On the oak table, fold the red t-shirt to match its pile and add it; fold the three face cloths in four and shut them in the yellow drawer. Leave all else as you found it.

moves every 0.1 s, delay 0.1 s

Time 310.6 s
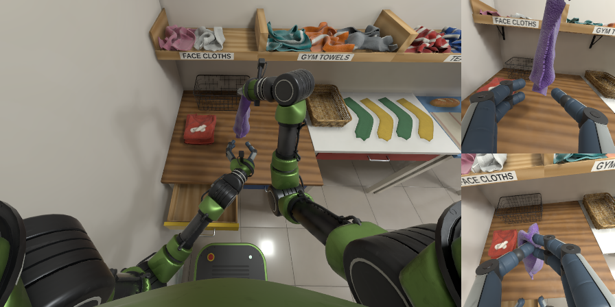C558 R522604380502566575600500497000t500485642i512500646m488497644e546641294 L511648353499516599600501501040t500529645i512472647m488472646e437657235 E500557

hold
hold
hold
hold
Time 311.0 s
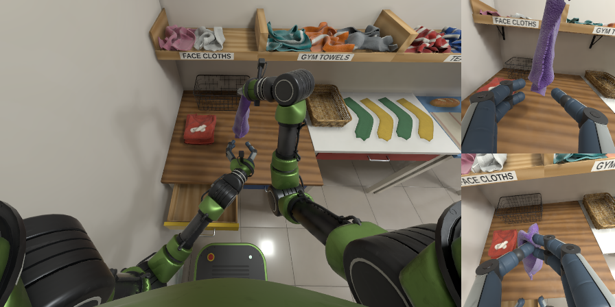C558 R522604380502566575600500497000t500485642i512500646m488497644e546641294 L511648353499516599600501501040t500529645i512472647m488472646e437657235 E500557

hold
hold
hold
hold
hold
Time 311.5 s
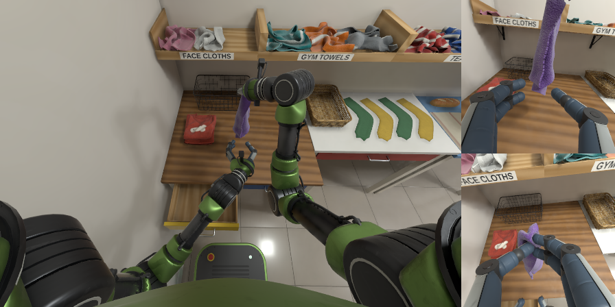C558 R522604380502566575600500497000t500485642i512500646m488497644e546641294 L511648353499516599600501501040t500529645i512472647m488472646e437657235 E500557

hold
L500500501500499500500t500498500i500502500m500501500
L500501503500498500500t500495500i500505500m500505500
L501502507500497500500i500505500
L501502510500497500500t500495500i500505500
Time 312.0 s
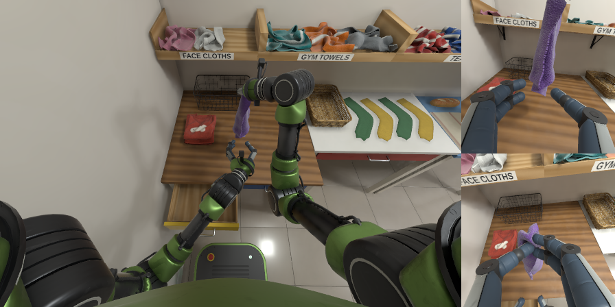C557 R520601382502566575600500497000t500485642i512500646m488497644e545638297 L509645356497516599600500503038t500528645i512473647m488473646e437654238 E500557

L501503513500497500500i500502500
L500503515500496500500t500491497i500507498m500506498
L499503516t500497499i500503499m500502499
L499502516500497500500t500493498i500507498m500506499
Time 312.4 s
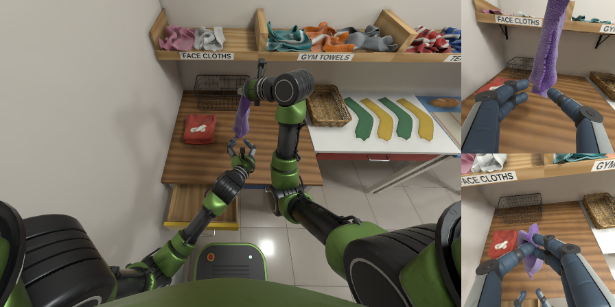C558 R522604380502566575600500497000t500485642i512500646m488497644e546641294 L511650358494516599600501506027t500522645i512478646m488477646e441657238 E500557

L499503516t500504502i500498501m500499501
L499502516
L498502515
L499501514
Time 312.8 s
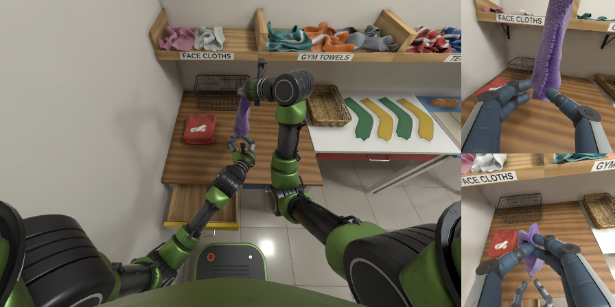C558 R522604380502566575600500497000t500485642i512500646m488497644e546641294 L511651364491516598600501509023t500521645i512480646m488480646e444657242 E500557

L499501511
L499500508
hold
hold
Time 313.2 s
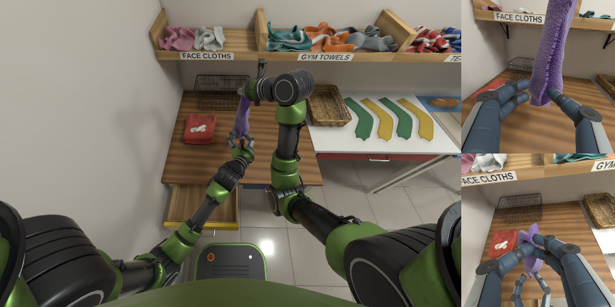C558 R521604380502566575600500497000t500485642i512500646m488497644e546641293 L510651369491516598600501509027t500523646i512479647m488479646e446657245 E500557

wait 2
Lt500494500i500505500m500504501
hold
Li500505500m500504500
Lt500494500i500505500m500506500
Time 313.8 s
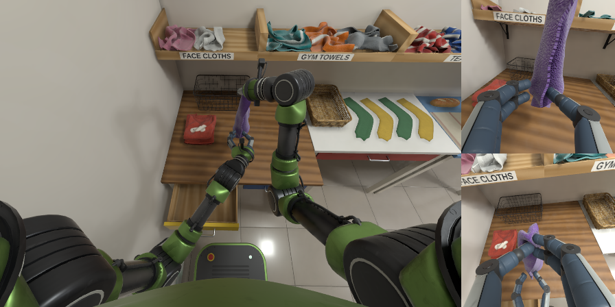C558 R521604380502566575600500497000t500485642i512500646m488497644e546641293 L510651369491516598600501509021t500519646i512482647m488481647e446657245 E500557

Lt500494500i500505500m500506500
Lt500494500i500505500
Lt500494500i500505500m500506500
Lt500494500i500505500m500506500
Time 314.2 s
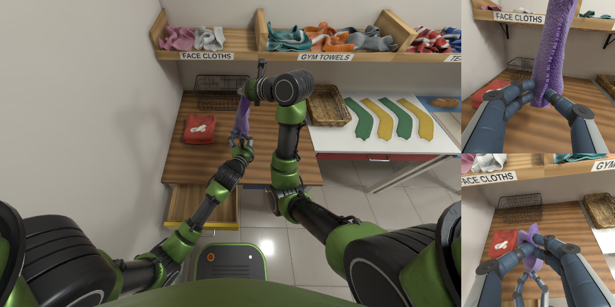C558 R521604380502566575600500497000t500485642i512500646m488497644e546641293 L510651369491516598600501509009t500513646i512487647m488487647e446657245 E500557

Lt500494500i500505500m500506500
Lt500494500i500505500m500506500
Lt500493499i500506499m500507499
Lt500497499i500507499m500508499
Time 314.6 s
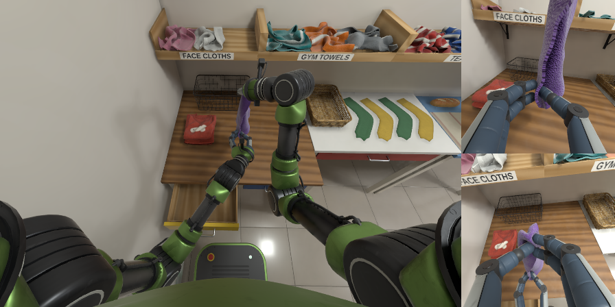C558 R521604380502566575600500497000t500485642i512500646m488497644e546641293 L510651369491516598600501509001t500508647i512490647m488491648e446657245 E500557

Li500508499m500507498
Li500508499m500505498
Lt500490496i500507497m500509496
Lt500477489i500515492m500518492
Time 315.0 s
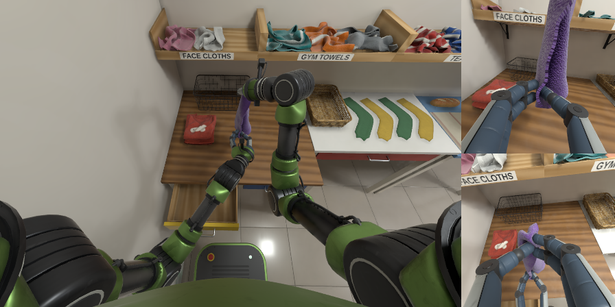C558 R521604380502566575600500497000t500485642i512500646m488497644e546641293 L510651369491516598600501509000t500510648i512493649m488493649e446657245 E500557

Lt500468480i500523486m500526486
Lt500465476i500527484m500529483
Lt500466477
Li500526485
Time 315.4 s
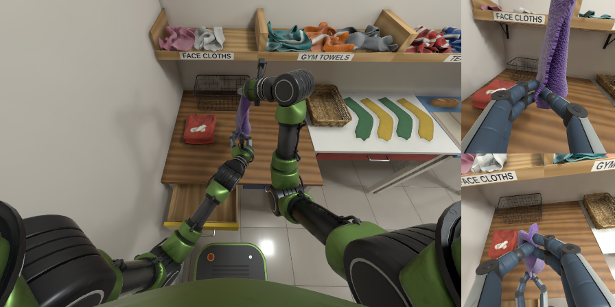C558 R521604380502566575600500497000t500485642i512500646m488497644e546641293 L510651369491516598600501509000t500507646i512493648m488494648e446657245 E500557

Lt500468479
hold
hold
hold
